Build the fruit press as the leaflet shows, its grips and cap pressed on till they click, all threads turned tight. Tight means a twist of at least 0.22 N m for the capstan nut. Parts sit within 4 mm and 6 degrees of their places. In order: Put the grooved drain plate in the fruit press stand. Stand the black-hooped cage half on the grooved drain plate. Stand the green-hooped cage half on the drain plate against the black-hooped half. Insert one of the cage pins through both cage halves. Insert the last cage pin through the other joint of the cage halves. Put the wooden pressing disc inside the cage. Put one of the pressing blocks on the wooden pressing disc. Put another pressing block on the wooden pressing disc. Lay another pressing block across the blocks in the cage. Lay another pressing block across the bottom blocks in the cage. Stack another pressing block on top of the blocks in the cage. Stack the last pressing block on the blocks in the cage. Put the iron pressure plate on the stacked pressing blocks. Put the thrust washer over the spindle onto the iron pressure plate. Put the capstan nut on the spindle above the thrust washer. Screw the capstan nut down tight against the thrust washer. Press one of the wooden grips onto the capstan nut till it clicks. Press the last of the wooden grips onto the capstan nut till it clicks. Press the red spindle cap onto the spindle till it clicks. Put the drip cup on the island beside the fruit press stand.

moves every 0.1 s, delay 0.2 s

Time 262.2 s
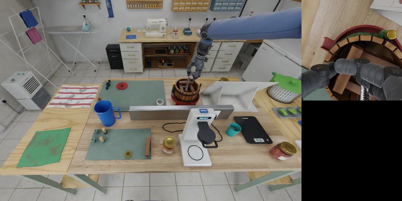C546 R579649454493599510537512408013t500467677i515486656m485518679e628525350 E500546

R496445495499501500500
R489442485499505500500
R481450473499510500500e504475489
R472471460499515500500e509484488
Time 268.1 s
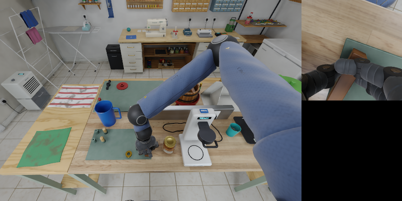C546 R494691330504600508404506473002t500476676i515486656m485514678e571555373 E500546

R513454520500508499500e531458494
R524462536500514499500e545463489
R530473547499519499500e552474486
R533482550499521498500e550484486
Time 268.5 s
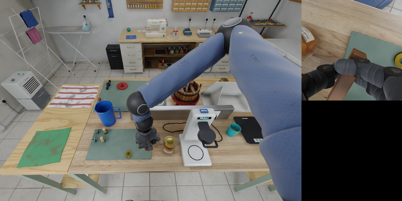C546 R498672336506600508402507481002t500476676i515486656m485514678e582538371 E500546

R533484553500521498500e546487486
R532485552500521498500e542488486
R532485551500521498500e536491487
R532485551500521498500e531487487
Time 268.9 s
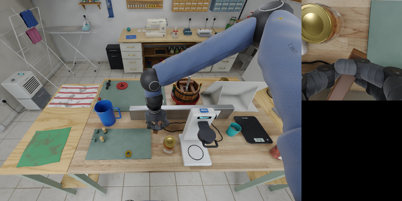C546 R514663360509600503401509515002t500476676i515486656m485514678e601531365 E500546

R533485552500521499500e520475487
R534485552500521499500e516478488
R534483553500521498500e515489491
R534485551499521498500e515498493
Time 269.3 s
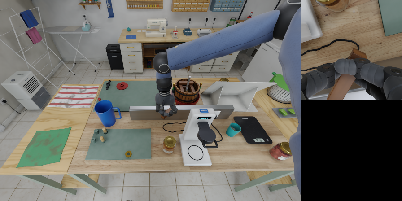C546 R528657383511599499411511544002t500476676i515486656m485514678e611523359 E500546

R533485552500521499500e510499495
R533485552500521499500e506500497
R533485551500521499500e496490499
R533484552500521499500e490487501
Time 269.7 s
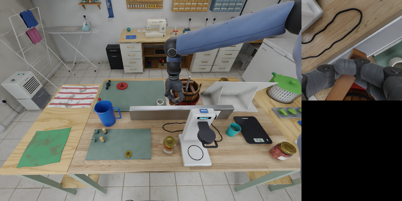C546 R541652402511599494426513566002t500476676i515486656m485514678e615521357 E500546

R532484550500520499500e489495504
R532487548499519499500e488505507
R527499540500516499500
R520513531500513499500
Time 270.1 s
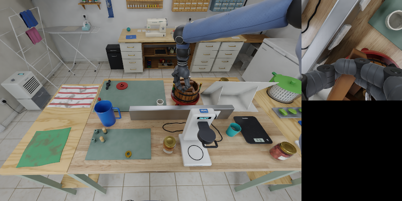C546 R556646424509599488450515586002t500476676i515486656m485514678e611518357 E500546

R511521517501508499500
R503520506
R499512499501500499500
hold
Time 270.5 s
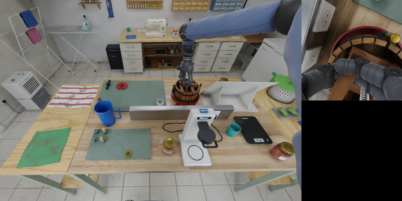C546 R563652436507599486465516592002t500476676i515486656m485514678e609525360 E500546

R497499498
R498499498
hold
hold
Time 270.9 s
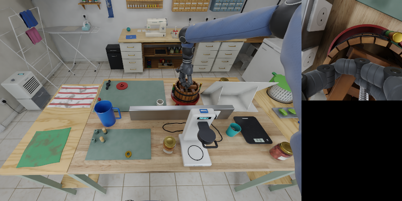C546 R563654436508599486465516592002t500476676i515486656m485514678e608526361 E500546

R500503498501499500500
R502507497502497501500
R502509497
R501509498
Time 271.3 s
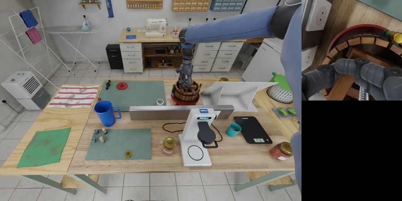C546 R564656435507599488463514592002t500476676i515486656m485514678e610527360 E500546

R499508498
R499506499
R499503499
hold
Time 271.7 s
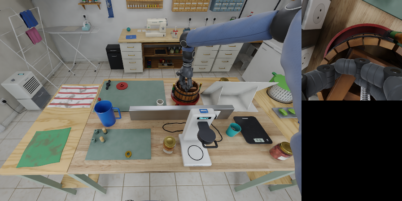C546 R564660435507599488462514592002t500476676i515486656m485514678e611530360 E500546

R499498498
hold
hold
hold
